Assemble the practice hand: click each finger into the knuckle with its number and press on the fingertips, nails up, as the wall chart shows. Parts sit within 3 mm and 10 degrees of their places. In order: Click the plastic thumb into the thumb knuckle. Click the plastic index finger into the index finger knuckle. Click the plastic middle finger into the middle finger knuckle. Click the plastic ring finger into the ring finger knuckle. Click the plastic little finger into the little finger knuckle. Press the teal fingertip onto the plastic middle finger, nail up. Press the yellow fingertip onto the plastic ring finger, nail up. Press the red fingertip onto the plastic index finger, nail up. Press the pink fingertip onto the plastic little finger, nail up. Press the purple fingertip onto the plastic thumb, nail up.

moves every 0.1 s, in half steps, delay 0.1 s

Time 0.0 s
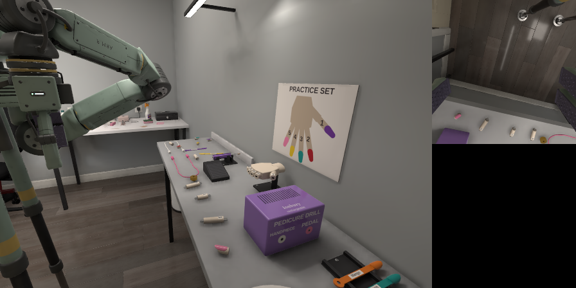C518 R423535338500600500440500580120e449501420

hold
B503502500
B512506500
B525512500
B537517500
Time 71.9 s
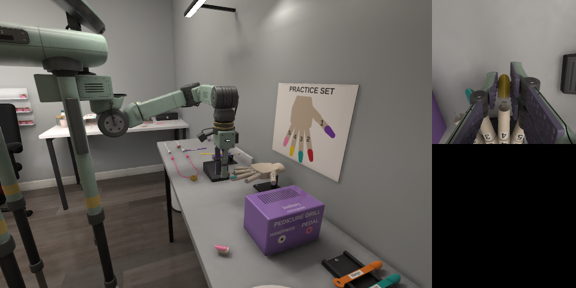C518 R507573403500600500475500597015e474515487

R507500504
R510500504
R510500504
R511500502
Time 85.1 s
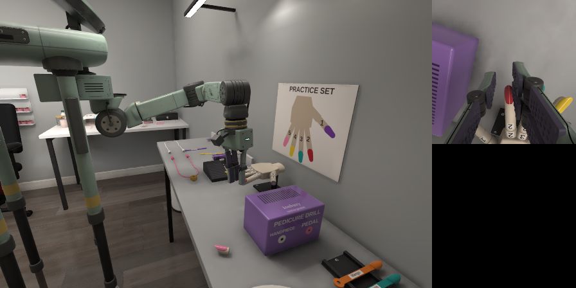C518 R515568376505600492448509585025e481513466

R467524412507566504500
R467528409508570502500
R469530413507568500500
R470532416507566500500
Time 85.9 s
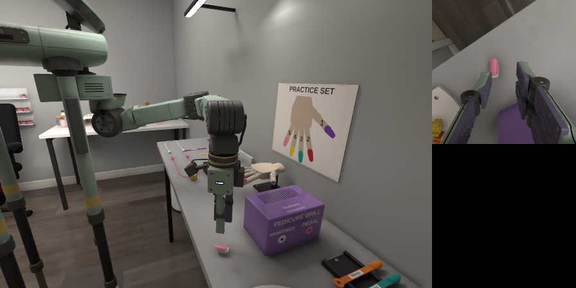C518 R503581344500600501524500597030e484523432

R499516494
hold
hold
hold
R500500500
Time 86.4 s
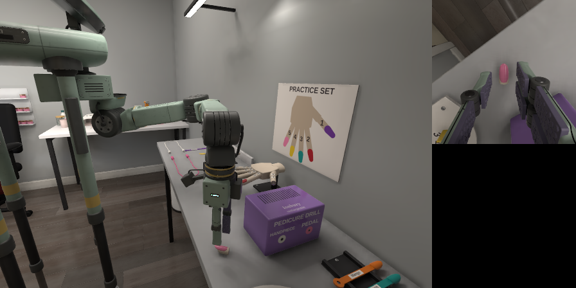C518 R503583343500600500524500597030e484524432

R500506500500500500496
R503518499
R503532499
R500542500500498500500
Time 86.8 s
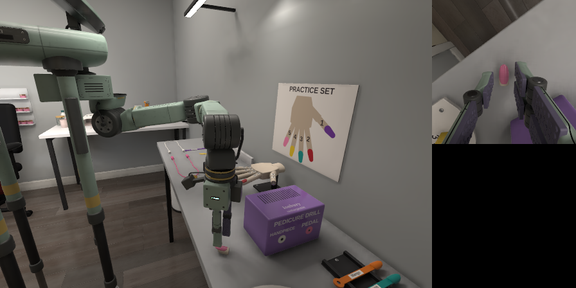C518 R503588343500600500524500597026e485525432

R500542500
R500530500
R500518500
hold
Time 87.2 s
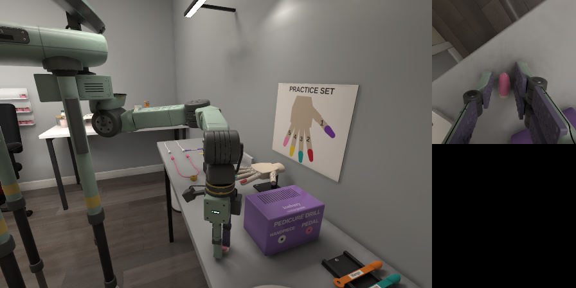C518 R503594343500600500524500597026e485529432

hold
R500500500499500502474
hold
R500500500500500500500
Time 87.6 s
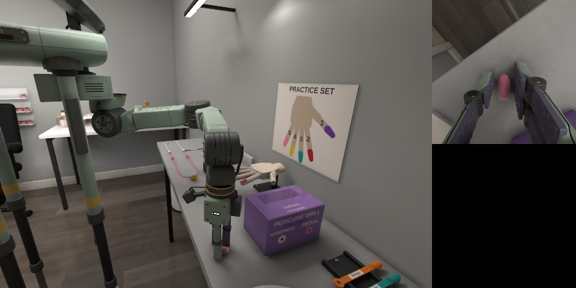C518 R503594343500600500524500597016e485529432

hold
hold
hold
hold
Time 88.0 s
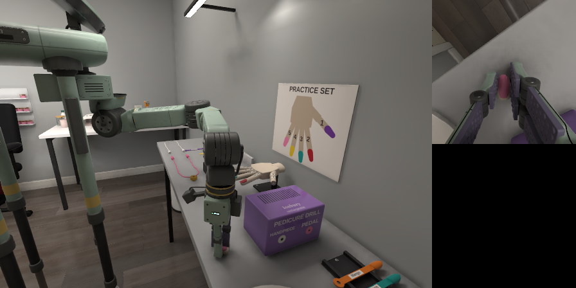C518 R503594343500600500524500597015e485529432

hold
hold
hold
R500482500
R500460500
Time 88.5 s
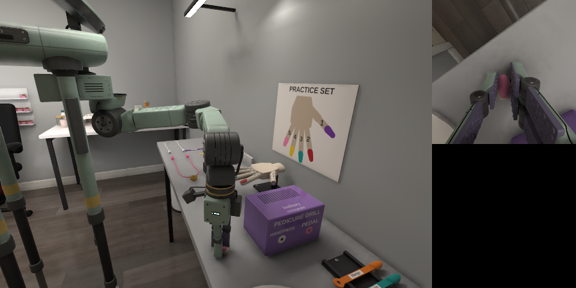C518 R503594343500600500524500597015e485528432

R501430506500498500500
R499412516500496500500
R499416547502494501500
R498430579502490501500
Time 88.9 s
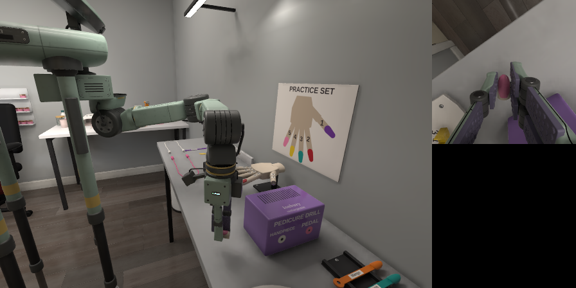C518 R503578346500600500522500598015e484520436

R498452607500488500500
R497472620500488500500
R497484627501488503500
R496486632502488504500
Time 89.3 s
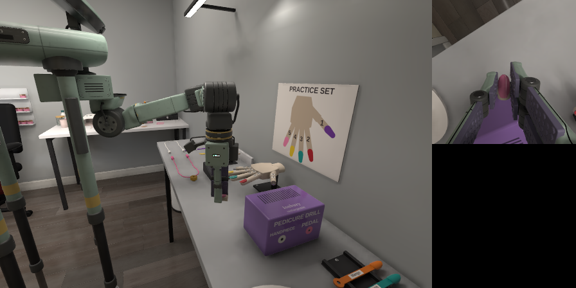C518 R503569369501600499513501599015e483515460

R495488631503490502500
R498490630502490501500
R502496626502488501500
R507504622501488503500
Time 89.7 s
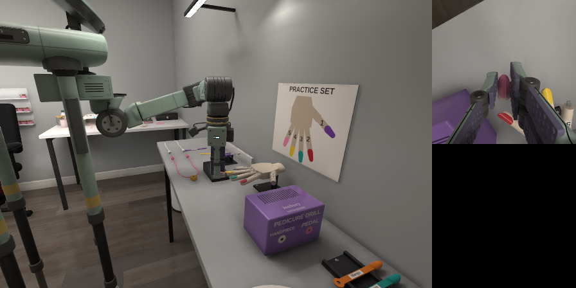C518 R502566399500600500504500600015e475514485

R518520596501492503500
R530534566502496501500
R531536533
R523526512
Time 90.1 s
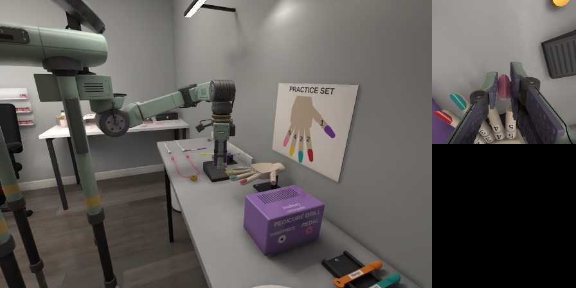C518 R508571414499600500500500600015e470518496

R511514502
hold
hold
hold
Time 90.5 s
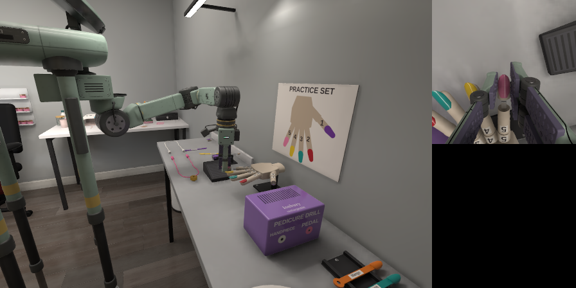C518 R509573415500600500500500600015e470519495

hold
R504500500498500499500
R507500500
R510500499
R512500500
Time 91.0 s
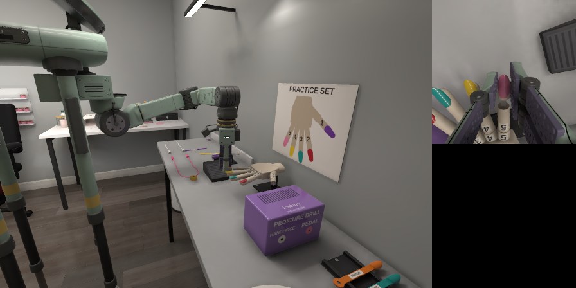C518 R510573414500600500500500600015e470519495

R512500500
R512500500
R512500500
R513500501
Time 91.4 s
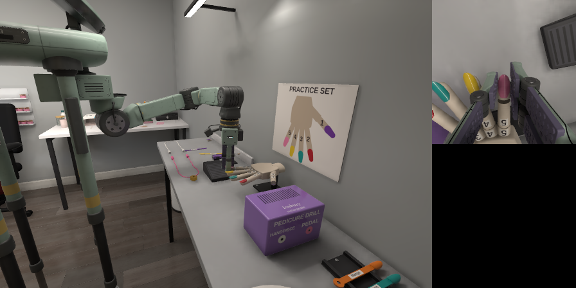C518 R512573415499600500500500600015e471519494

R514500499
R513500501
hold
R509500501
hold
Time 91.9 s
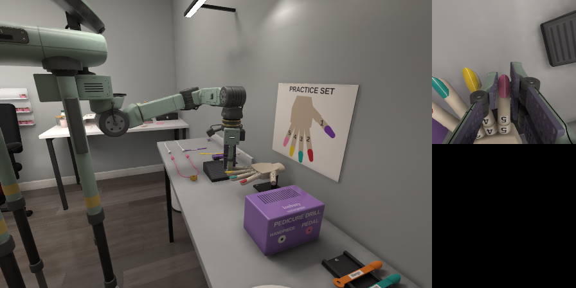C518 R513573415499600500500500600015e471520494

hold
R504500500
R500500500499500497510
R500500500501500498505
hold
R500500500500500500500
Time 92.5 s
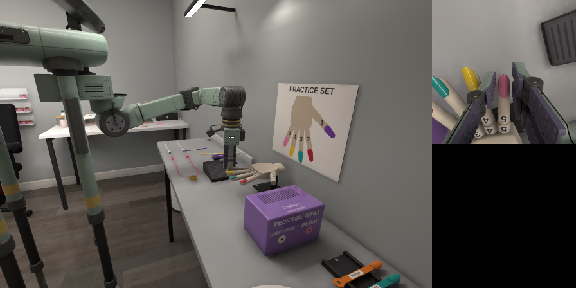C518 R514573415500600500500500600020e471519494

R497496501
R493482500
R488464504
R483456525500498500500
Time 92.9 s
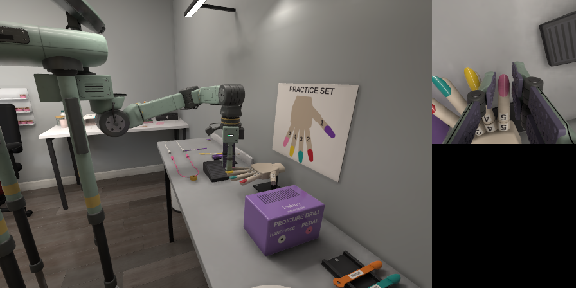C518 R512569415500600500500500600020e470517495

R479456550500496500510
R478470585500494500500
R480484612500490500500
R480496628499486502500
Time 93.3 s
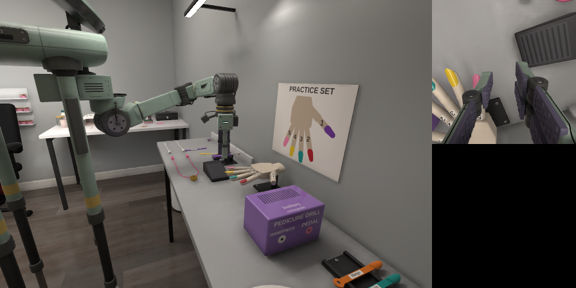C518 R508563432501600500495500600030e460515507

R480502631501484503500
R480504631502484501500
R482504632502484501500
R482504632502484501500
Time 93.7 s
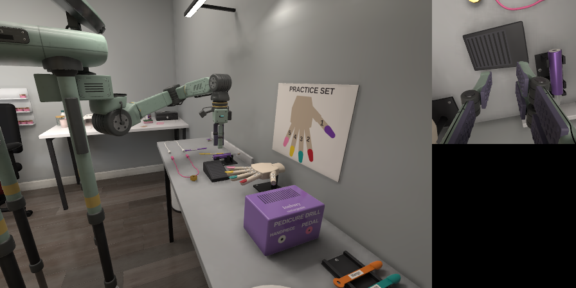C518 R503563463500600499482501598030e441519523

R482504632502484501500e408490542
R482504628500484500500e408474531
R482502628500484500500e416488526
R482504632502484501500
